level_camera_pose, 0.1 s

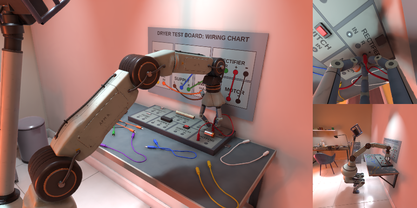R 253 436 889, 10 99 -5, 97 -10 -20, 20, tips 0 -18 146, 16 9 146, -16 9 146. Base. Camera 505, 0 36 93, 100 -1 0
R563609472510599495597490480020t500500500i500500500m500500500 B500500500

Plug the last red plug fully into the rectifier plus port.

R563608472501600499599499484021i500499500
